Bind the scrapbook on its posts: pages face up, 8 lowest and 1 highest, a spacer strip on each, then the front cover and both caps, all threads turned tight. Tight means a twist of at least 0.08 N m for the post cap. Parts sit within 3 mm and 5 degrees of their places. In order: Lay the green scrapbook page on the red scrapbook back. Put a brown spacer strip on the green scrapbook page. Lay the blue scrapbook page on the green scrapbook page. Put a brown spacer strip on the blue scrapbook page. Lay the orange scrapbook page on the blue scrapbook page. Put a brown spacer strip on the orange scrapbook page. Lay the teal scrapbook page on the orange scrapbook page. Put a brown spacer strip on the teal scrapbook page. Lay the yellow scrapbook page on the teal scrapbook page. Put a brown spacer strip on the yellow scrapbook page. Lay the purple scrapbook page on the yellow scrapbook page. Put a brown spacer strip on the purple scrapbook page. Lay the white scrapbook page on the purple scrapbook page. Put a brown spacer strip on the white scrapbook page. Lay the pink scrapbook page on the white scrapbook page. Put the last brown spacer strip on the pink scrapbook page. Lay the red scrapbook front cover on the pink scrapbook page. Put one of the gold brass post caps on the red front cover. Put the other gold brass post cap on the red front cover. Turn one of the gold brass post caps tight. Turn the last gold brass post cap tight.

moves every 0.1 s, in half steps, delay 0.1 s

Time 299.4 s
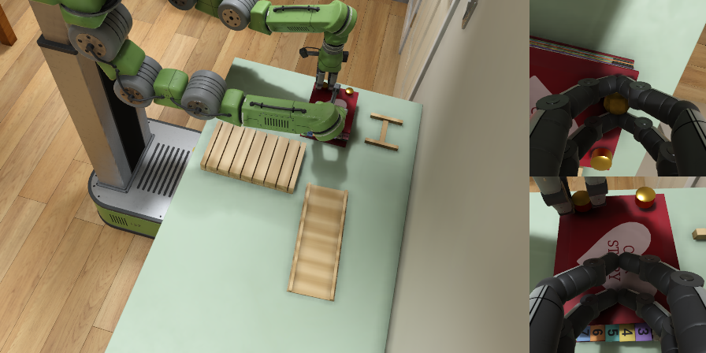C559 R564788478522570568596499471000t519495646i518508646m482506645r482493645e476745454 L562791508500600499517501599000t519504645i518494646m482496646r482506646e495750540

L500500500500612500500e500500500
L500500500500612500500e501498498
L500500500500610500500e501498498
L500500500501610498500e499500497
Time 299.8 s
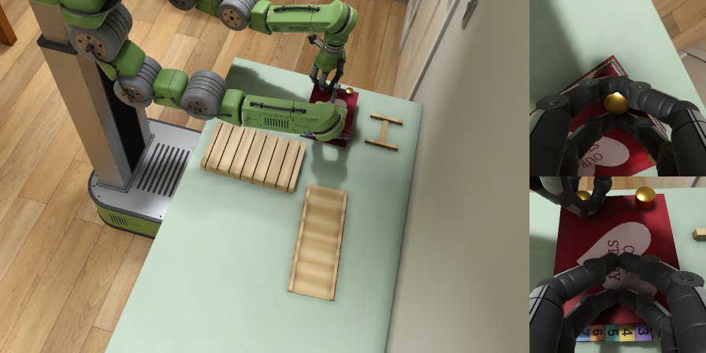C559 R564788478522570568596499471000t519495646i518508646m482506645r482493645e476745454 L562791508500600499585501553000t519504645i518494646m482496646r482506646e495750540

L500500500501610498500e498502499
L499500502500610500500e501500498
L499500502500610500500e501498498
L500500500500610500500
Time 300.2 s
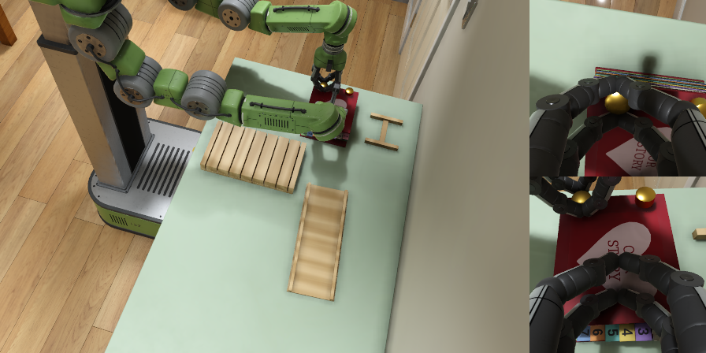C559 R564788478522570568596499471000t519495646i518508646m482506645r482493645e476746454 L562791508500600500596500473000t519504645i518494646m482496646r482506646e495750540

L500500500500610500500
Rm500496500 L502500501500604500500t499478486i500535476m500534476r500466477
L502502501500564500500t499485491i500526484m500525484r500475485
L500502500500522500500t499499498i500507495m500505495r500494495
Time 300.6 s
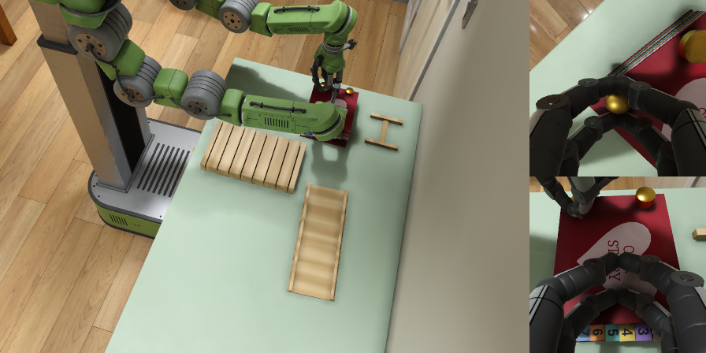C559 R564788478522570568596498471000t519495646i518508646m482506645r482493645e476745454 L562791508500600500551500414000t519504645i518494646m482496646r482506646e496752539

Rm500496499 Lt500510501i500493500m500491500r500508500
Lt500510501i500491500m500489500r500509500
Lm500491501
Li500495501m500495501r500504501
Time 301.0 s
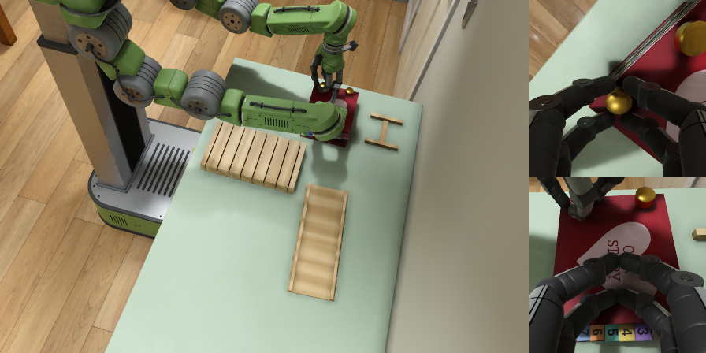C559 R564788478522570568596498471000t519495646i518508646m482506645r482493645e476745454 L562791508500600500547500412009t519513646i518488646m482488646r482512646e496752539

hold
L502500501500492500500
L502500501500454500500
L500500500500412500500
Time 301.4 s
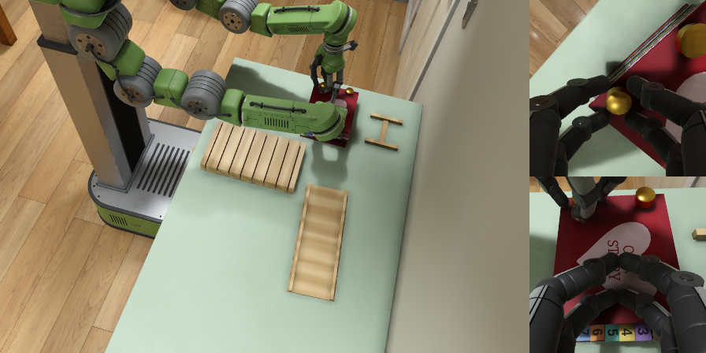C559 R564788478522570568596498471000t519495646i518508646m482506645r482493645e476745454 L562791508500600500554500416013t519515647i518485647m482485646r482515646e496752539

L500502500500394500500
L500500500500390500500
L500500500500390500500
L500500500500390500500
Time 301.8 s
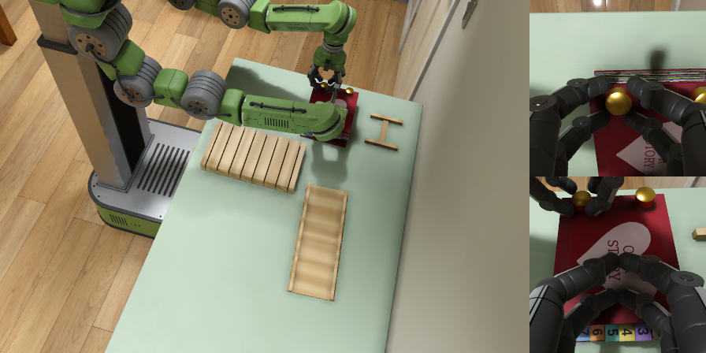C559 R564788478522570568596498471000t519495646i518508646m482506645r482493645e476745454 L562791508500600500598500479013t519515647i518485647m482485646r482515646e495748540

L501500498499390502500
L501502498499390502500
L502502501500390500500
L502500501500390500500
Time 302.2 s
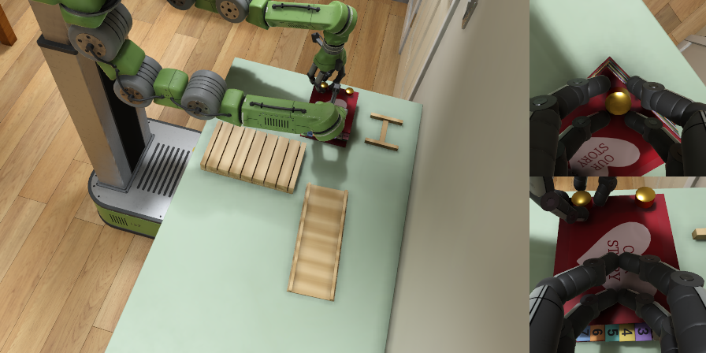C559 R564788478522570568596498471000t519495646i518508646m482506645r482493645e476745454 L562791508500600500581500558014t519515647i518485647m482485646r482515646e494743540

L500500500500388500500
L500500500500388500500e500490500
L500502500499390502500
Re499508502 L500502500499390502500e503500499
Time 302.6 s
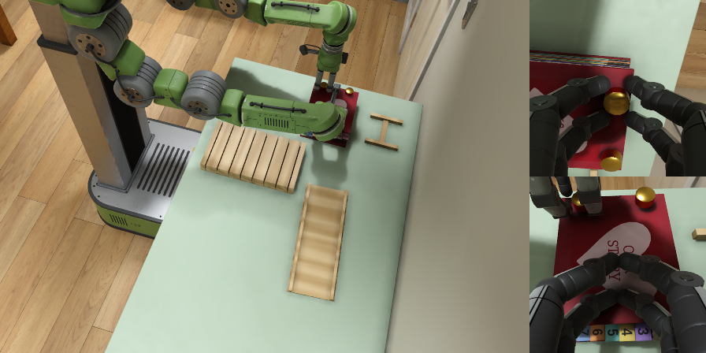C559 R564788478522570568596498471000t519495646i518508646m482506645r482493645e476746454 L562791508500600500511500599014t519515647i518485647m482485646r482515646e493739541

L502500501500390500500e503502499
L500500500500390500500e503500499
L500500500500390500500e503500499
L500502500500390500500e503502499
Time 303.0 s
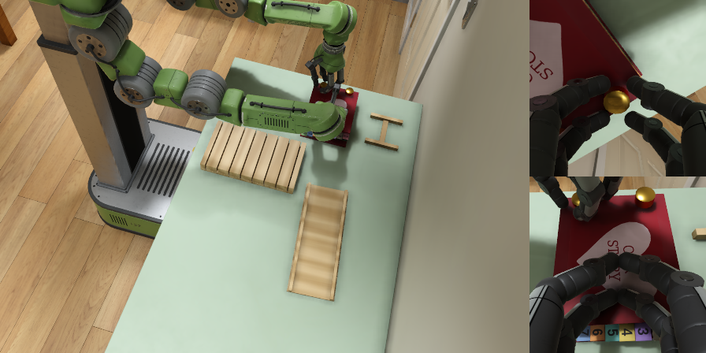C559 R564788478522570568596498471000t519495646i518508646m482506645r482493645e476745454 L562791508500600500434500575014t519515647i518485647m482485646r482515646e493739541

L501500498500390500500e503502499
L501500498499388502500e503500499
L500502500499390502500e502498501
L502500501500390500500e502500501
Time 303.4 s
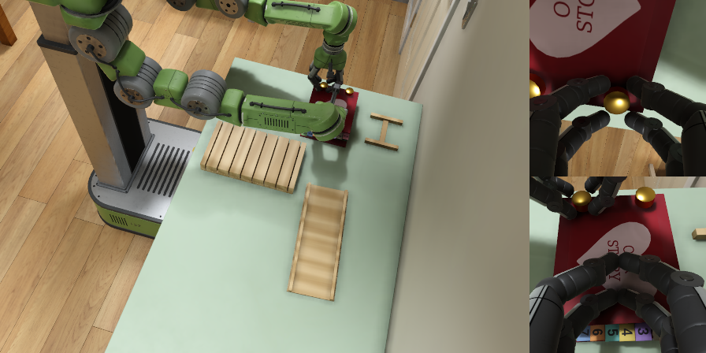C559 R564788478522570568596498471000t519495646i518508646m482506645r482493645e476745454 L562791508500600500400500501014t519515647i518485647m482485646r482515646e493739541

L502500501500388500500e500500500
L500502500500390500500e500500500
L500502500500390500500e500500500
L500502500502390501500e500500500
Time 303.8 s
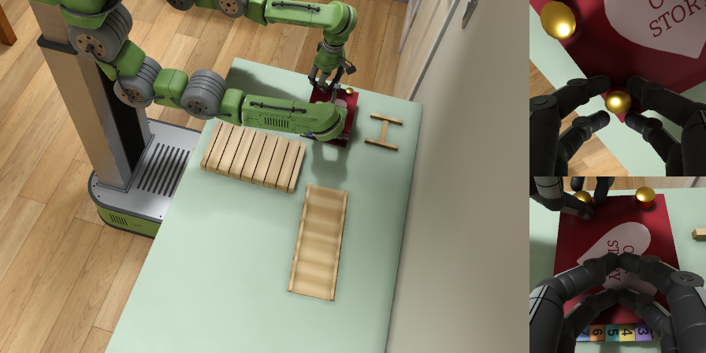C559 R564788478522570568596498471000t519495646i518508646m482506645r482493645e476745454 L562791508500600500432500427014t519515647i518485647m482485646r482515646e493739541

L500500500502390501500e503500499
L500500500500398500500
L500500500500436500500e500496500
L502500501500476500500
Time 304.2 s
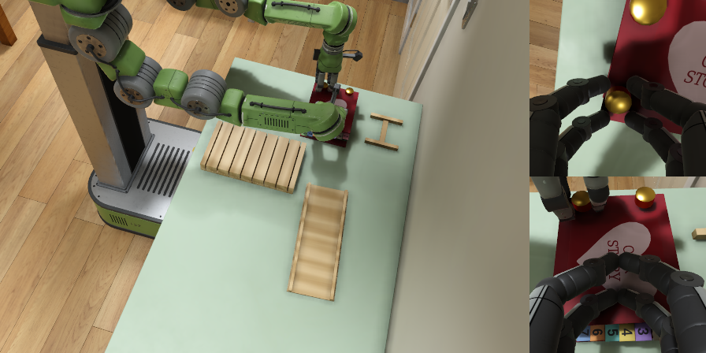C559 R564788478522570568596498471000t519495646i518508646m482506645r482493645e476745454 L562791508500600500502500400014t519515647i518485647m482485646r482515646e493738541

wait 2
L500502500t500501500i500499500m500499500r500501500
hold
L500502500
Li500499500
hold
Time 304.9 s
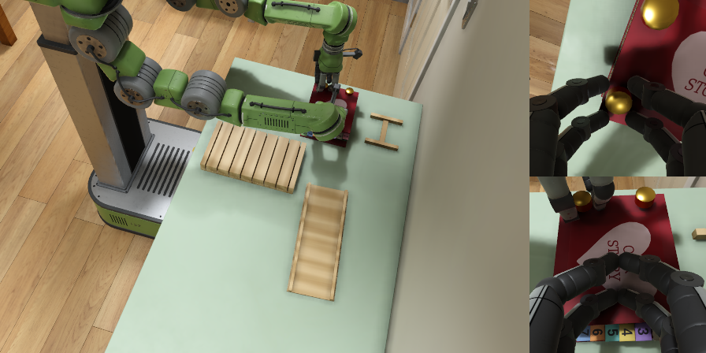C559 R564788478522570568596498471000t519495646i518508646m482506645r482493645e476745454 L562791508500600500506500400015t519516647i518485647m482484646r482516646e493739541

hold
Lt500495500i500505500m500505500r500495500
hold
Lt500495500i500505500m500505500
Lt500495500i500506500m500505500r500495500
Lt500495500i500505500m500505500r500495500
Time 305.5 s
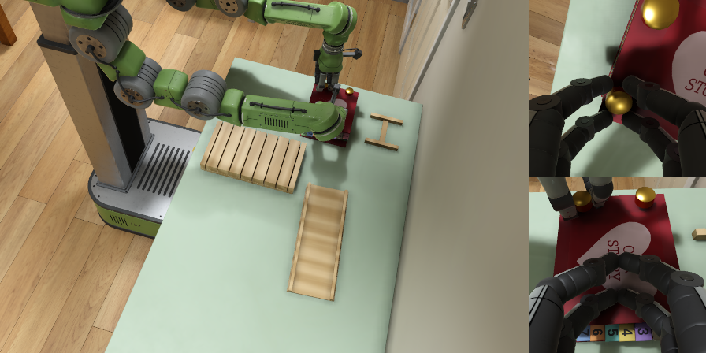C559 R564788478522570568596498471000t519495646i518508646m482506645r482493645e476745454 L562791508500600500506500400007t519511647i518488647m482489647r482511646e493739541

Lt500495500i500506500m500505500r500495500
L500502500500526500500t500498500i500502500m500502500r500497500
L500502500500570500500t500492496i500513494m500511495r500489495
L500502500500600500500t500487494i500520490m500518491r500481491
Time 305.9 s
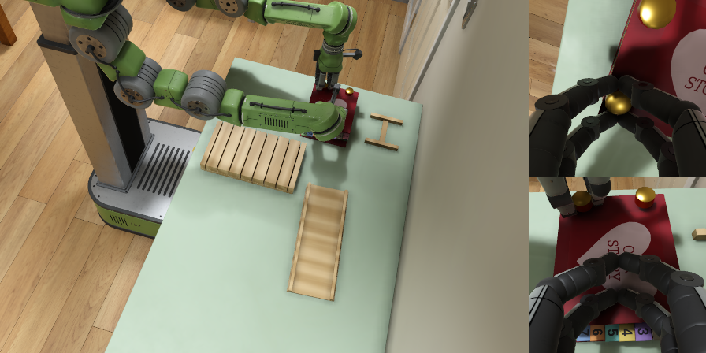C559 R564788478522570568596498471000t519495646i518508646m482506645r482493645e476745454 L562791508500600500499500400000t519507647i518493647m482493647r482507647e493739541

L500502500500610500500t500485493i500522488m500521489r500479489
L500500500500610500500t499483491i500525485m500523486r500476486
L500500500500610500500t499482490i500528483m500526484r500473484
L500500500500612500500t499480488i500531480m500529481r500471481
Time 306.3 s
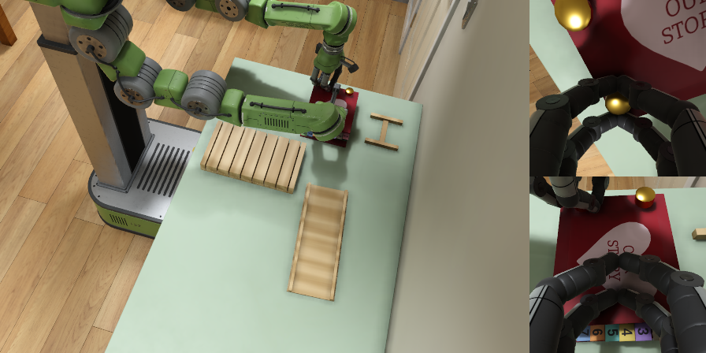C559 R564788478522570568596498471000t519495646i518508646m482506645r482493645e476745454 L562791508500600500428500430000t519504646i518494647m482495646r482505646e493742541

L500500500502610501500t500478486i500534477m500532478r500468478
L500500500502610501500t500477485i500535476m500533477r500467477
L500500500500612500500
L500500500500612500500
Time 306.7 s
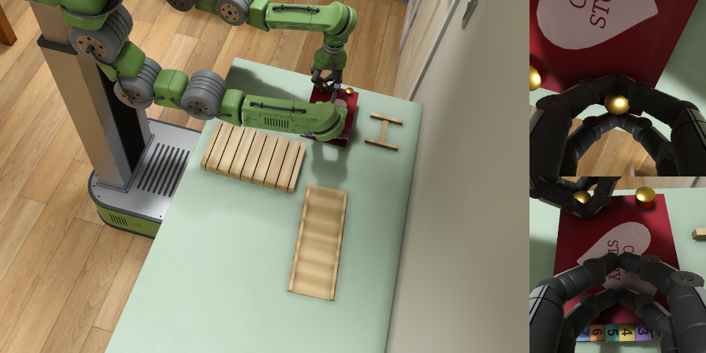C559 R564788478522570568596498471000t519495646i518508646m482506645r482493645e476745454 L562791508500600500400500506000t519504645i518494646m482495646r482505646e494746540

L500500500500610500500
L500500500500610500500
L500500500500612500500
L500500500500610500500e503502499
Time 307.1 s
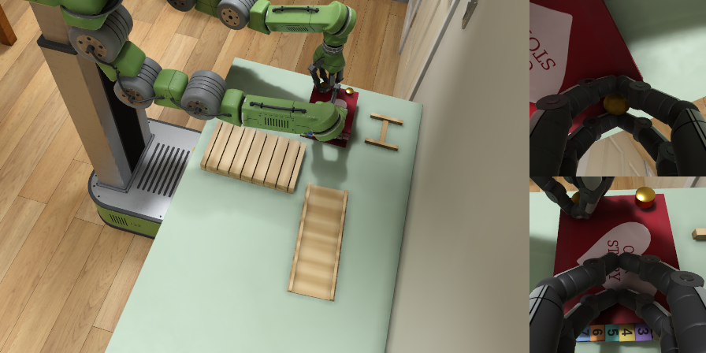C559 R564788478522570568596498471000t519495646i518508646m482506645r482493645e476745454 L562791508501600500438500579000t519503645i518494646m482495646r482505646e495749540

L500500500500610500500
L500502500502610501500e503502497
L500500500502610501500e503500497
L500500500500612500500e501498498
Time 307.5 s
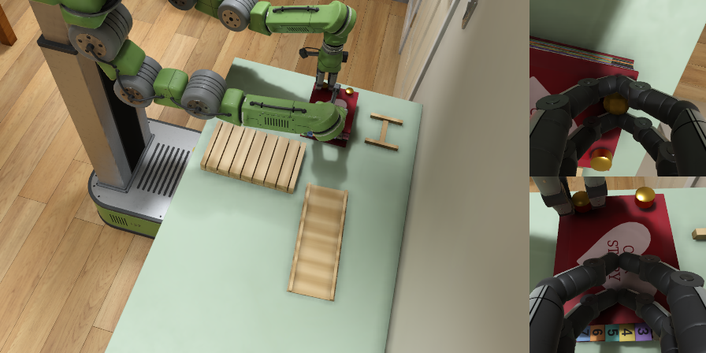C559 R564788478522570568596499471000t519495646i518508646m482506645r482493645e476745454 L562791508500600500517500599000t519503645i518494646m482495646r482505646e495750540

L500502500500612500500
L499500502500610500500
L499500502500610500500
L500500500500610500500
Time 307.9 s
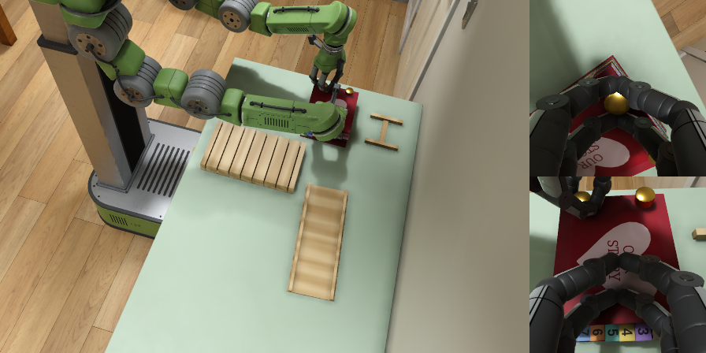C559 R564788478522570568596499471000t519495646i518508646m482506645r482493645e476745454 L562791508500600500585500553000t519504645i518494646m482495646r482505646e495752540

L500500500500610500500
L499500502500612500500
L501500503500612500500
L502500501500610500500
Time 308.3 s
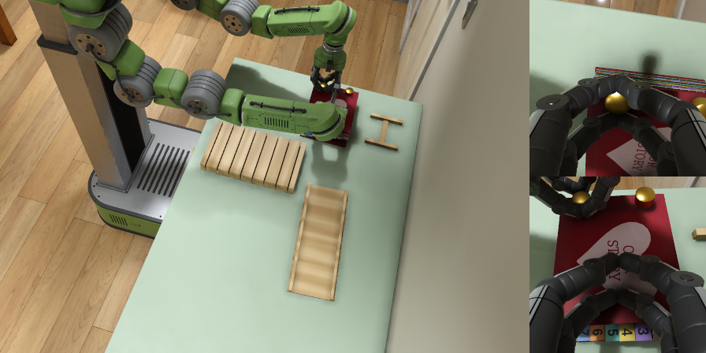C559 R564788478522570568596498471000t519495646i518508646m482506645r482493645e476745454 L562791508500600499596500472000t519504645i518494646m482496646r482505646e496755539

L500500500500610500500
L500500500500586500500t499480488i500532479m500530480r500470480
L500502500500540500500t499492495i500517490m500515491r500485491
L500502500500510500500t499506500i500498498m500497499r500503499
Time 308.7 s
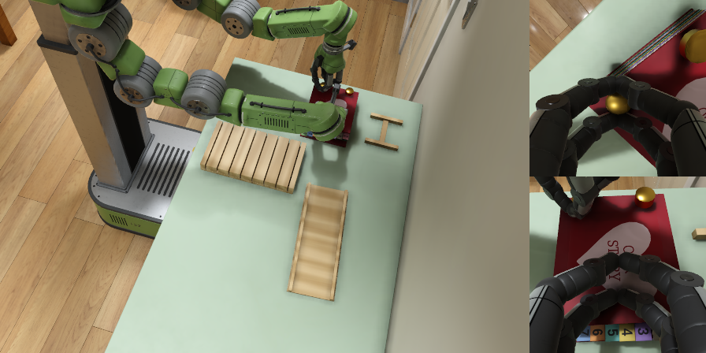C559 R564788478522570568596498471000t519495646i518508646m482506645r482493645e476745454 L562791508500600500550500414000t519503645i518494646m482495646r482505646e497756539

Lt500511501i500491500m500490501r500510501
hold
Lt500507501
Lt500502501
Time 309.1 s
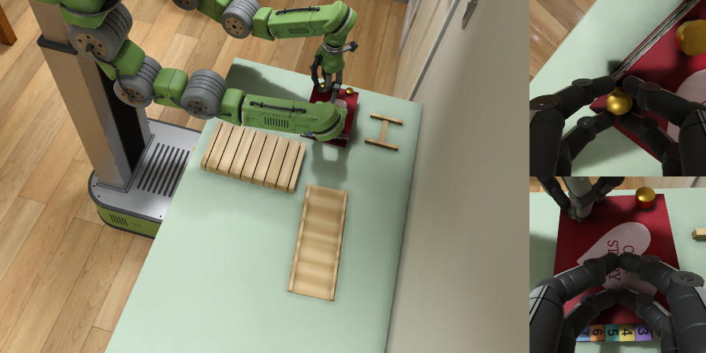C559 R564788478522570568596498471000t519495646i518508646m482506645r482493645e476745454 L562791508500600500546500411009t519513646i518488646m482488646r482512646e497756539

Lt500501500r500501500
L502500501500474500500
L502500501500430500500
Rm500497500 L500500500500400500500
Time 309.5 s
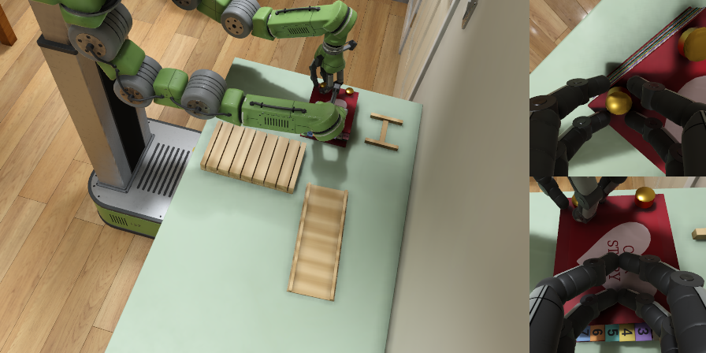C559 R564788478522570568596498471000t519495646i518508646m482506645r482493645e476745454 L562791508500600500559500420014t519515646i518485646m482486646r482515647e497756539

L500500500500392500500
L500502500500390500500
Rm500497499 L502500501500390500500
L500500500500390500500
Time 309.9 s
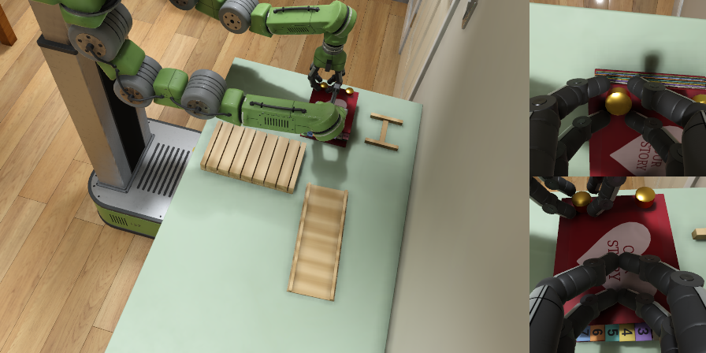C559 R564788478522570568596498471000t519495646i518508646m482506645r482493645e476745454 L562791508500600500599500488014t519515646i518485646m482486646r482515647e496752540

L501500498500390500500
Rr500503500 L501502498500390500500
L500502500500390500500
L500500500499390502500
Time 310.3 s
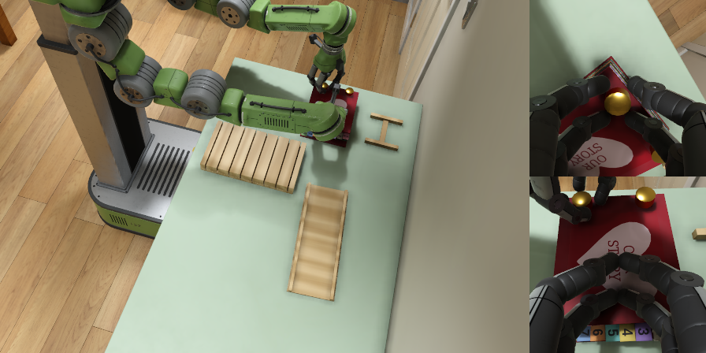C559 R564788478522570568596499471000t519495646i518508646m482506645r482493645e476745454 L562791508501600500575500566014t519515646i518485646m482486646r482515647e494748540

L500500500499390502500
L502500501500390500500
L502502501500390500500
L500502500500390500500
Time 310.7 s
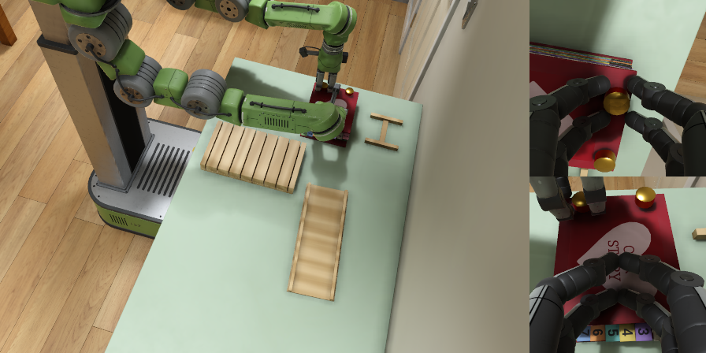C559 R564788478522570568596499471000t519495646i518508646m482506645r482493645e476745454 L562791508500600500502500600014t519515646i518485646m482486646r482515647e493743541

L500500500500390500500e498488499
L500500500500390500500e500498500
L501500498500390500500e503502499
L501500498500390500500
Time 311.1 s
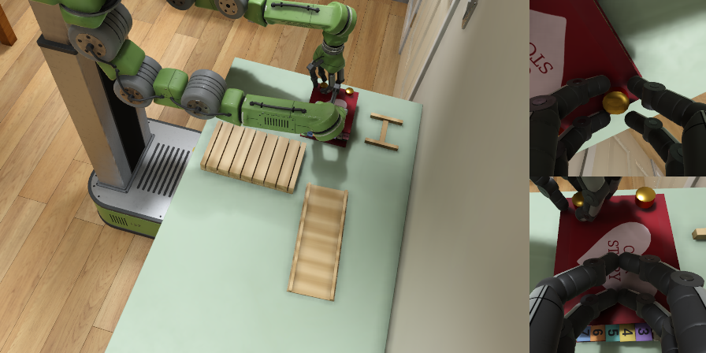C559 R564788478522570568596499471000t519495646i518508646m482506645r482493645e476745454 L562791508500600500427500568014t519515646i518485646m482486646r482515647e493740541

L500500500500390500500e500494500
L502500501500388500500e499502502
L502502501500388500500e502502501
L502500501500390500500e502500501
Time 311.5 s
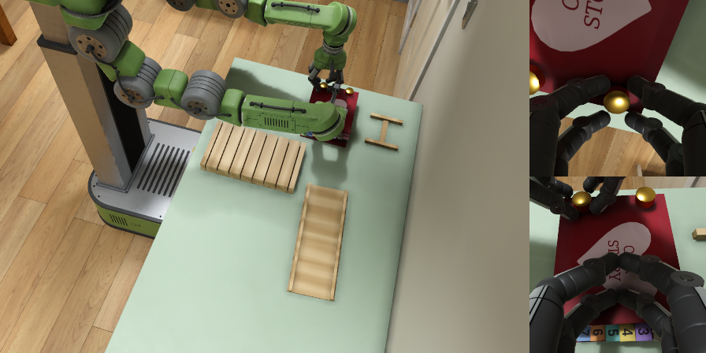C559 R564788478522570568596498471000t519495646i518508646m482506645r482493645e476745454 L562791508500600500400500491014t519515646i518485646m482486646r482515647e493739541

Re500508500 L500500500500390500500e502506501
L500502500500390500500
L500502500500390500500
L500500500500390500500
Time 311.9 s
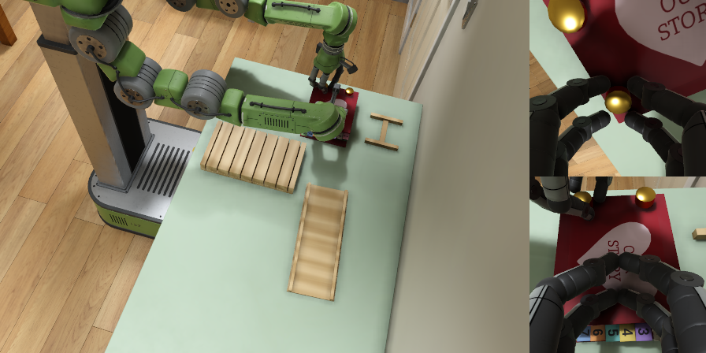C559 R564788478522570568596499471000t519495646i518508646m482506645r482493645e476745454 L562791508500600500440500420014t519515646i518485646m482486646r482515646e493739541

L500500500500390500500
L503500499500414500500
L503500499500458500500
Rm500496500 L500500500
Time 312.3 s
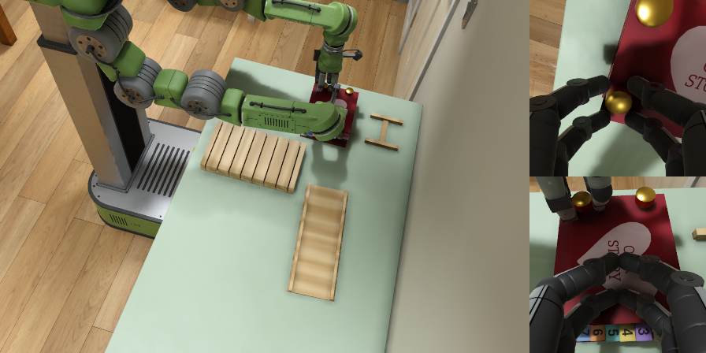C559 R564788478522570568596499471000t519495646i518508646m482506645r482493645e476745454 L562791508500600500504500400014t519515646i518485646m482486646r482515646e493733541

hold
L500502500
hold
hold
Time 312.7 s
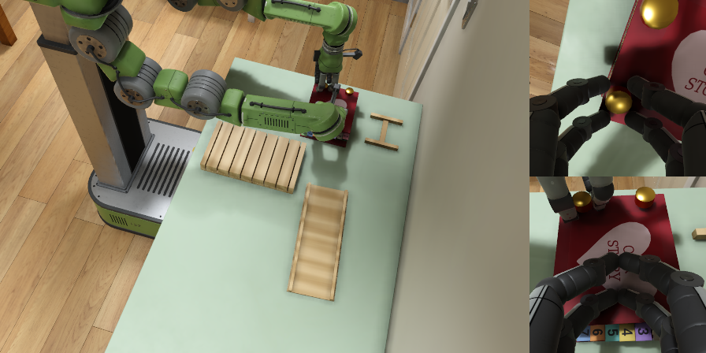C559 R564788478522570568596498471000t519495646i518508646m482506645r482493645e476745454 L562791508500600500506500400014t519515646i518485646m482486646r482515646e493733541

L500502500
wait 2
Lt500498500i500502500m500502500r500498500
Lt500495500i500504500m500505500r500495500
Li500504500
Lt500495500i500505500m500505500r500495500
Lt500495500i500505500m500505500r500495500
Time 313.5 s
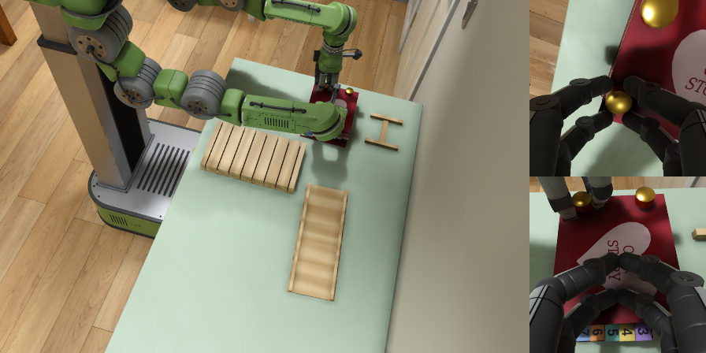C559 R564788478522570568596498471000t519495646i518508646m482506645r482493645e476745454 L562791508500600500506500400007t519511646i518488646m482489647r482511647e493733541

Lt500495500i500499500m500505500r500495500
Lt500495500m500504500r500495500
Lt500495497i500510496m500508496r500492496
L502502501500508500500t500493496i500513495m500510495r500490495
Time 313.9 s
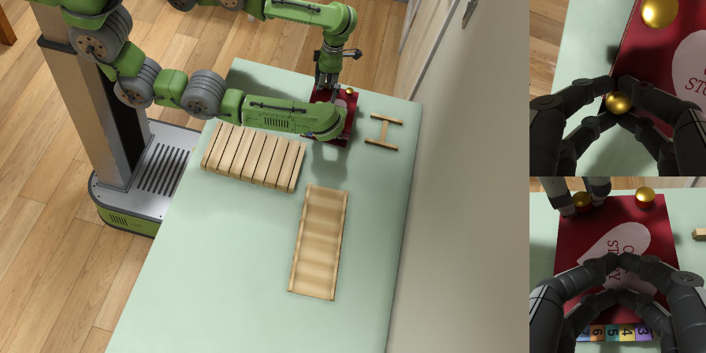C559 R564788478522570568596498471000t519495646i518508646m482506645r482493645e476745454 L562791508500600500506500400002t519507647i518489647m482493647r482507647e493733541

L501502503500544500500t500493497i500514496m500512495r500489495
L499500502500582500500t500493497i500512496m500512495r500488495
L500500500500602500500t499492497i500513495m500513494r500487494
Rm500497499 L501502498500606500500t499491496i500514493m500514493r500485493
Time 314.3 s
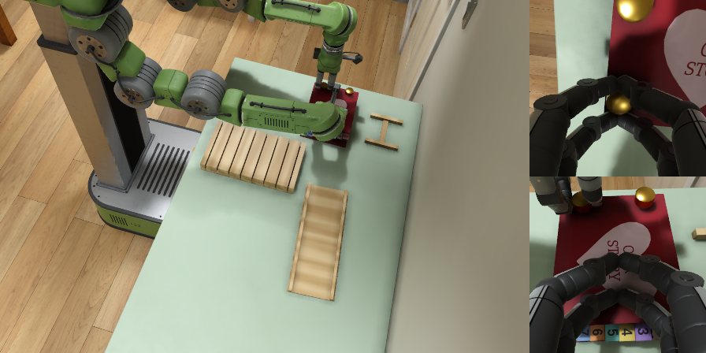C559 R564788478522570568596498471000t519495646i518508646m482506645r482493645e476745454 L562791508500600500474500404000t519505646i518494646m482495646r482506646e493735541

L501502498500606500500t499490495i500515492m500516492r500484492
L500502500500606500500t500489494i500517491m500517491r500483491
L500502500499606502500t500488494i500518491m500518490r500481490
L499500502499606502500i500519491m500519490r500480490
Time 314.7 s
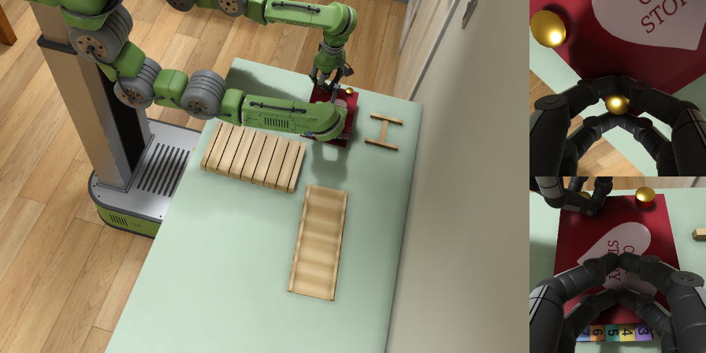C559 R564788478522570568596499471000t519495646i518508646m482506645r482493645e476745454 L562791508500600500412500452000t519505646i518494646m482495646r482506646e493738541

L499500502500606500500t499487493i500520489m500520489r500479489
L500502500500598500500
L500502500500562500500t499495496i500512493m500511493r500488493
L502500501500522500500t500509500i500495499m500494499r500506499
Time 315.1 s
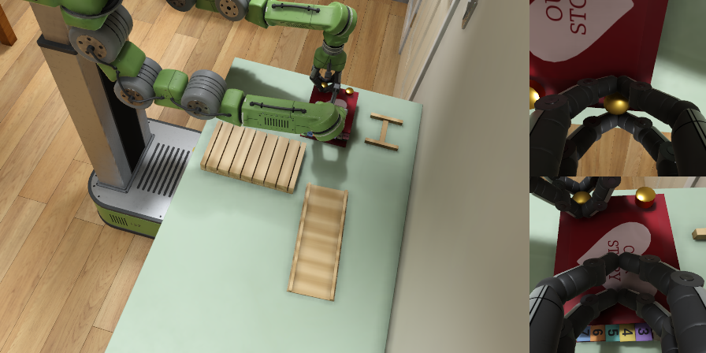C559 R564788478522570568596499471000t519495646i518508646m482506645r482493645e476745454 L562791508500600500404500527000t519504646i518494646m482495646r482506646e493742540

Lt500517501i500482501m500481501r500518501
Lt500518501i500481501m500481501r500519501
Lt500513501i500483501
Li500493500m500492500
